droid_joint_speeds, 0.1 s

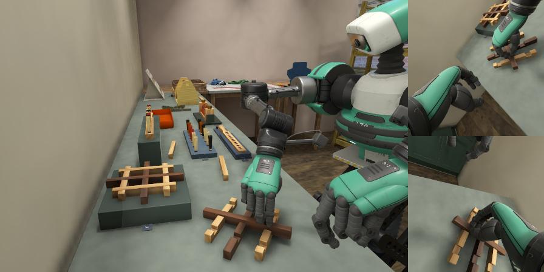R joints 98 16 -91 87 67 -57 36, 554 104 47, 0 0 -100, 75 66 0, 0, tips 15 40 125, 24 55 125, 6 52 125, -10 40 66, -22 39 59. L joints 92 73 -71 105 90 -65 1, 543 282 130, -1 0 -100, -86 51 0, 27, tips 15 -26 124, 23 -68 126, 6 -67 125, -10 -40 66, -21 -39 60. Torso joints 201. Base. Camera 858 486 396, -36 -88 -31, -92 38 -1

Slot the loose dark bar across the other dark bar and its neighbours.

[-0.06, -0.02, -0.03, -0.05, -0.04, 0.05, -0.01, 1.00, 0.000, 0.015, -0.008, 0.000, 0.000, 0.000, 0.000, -0.010, -0.004, 0.000, 0.000, 0.000, 0.000, 0.000, 0.000, 0.00, -0.02, 0.00, -0.03, 0.00, 0.00, -0.02, 0.72, 0.000, 0.000, 0.000, 0.000, 0.000, 0.000, 0.000, 0.000, 0.000, 0.000, 0.000, 0.000, 0.000, 0.000, 0.000, 0.000, 0.000, 0.000, 0.00]
